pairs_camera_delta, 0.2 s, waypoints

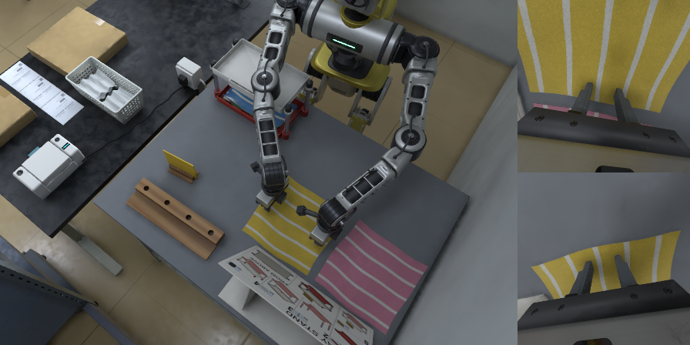R 43 100 1318, 1 45 89, 62 -70 35, 39. L 201 202 1266, 0 45 89, 62 -70 35, 39. Base. Camera 1236, -1 -45 -89

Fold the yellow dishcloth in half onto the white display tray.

R: position x=+0 y=+2 z=+4 rotation rx=+0.6 ry=+0.0 rz=+0.5 | L: position x=+0 y=+2 z=+4 rotation rx=+0.2 ry=-0.1 rz=-0.3 grip=+1 | base forward=+0 left=+0 turn_left=+0.0
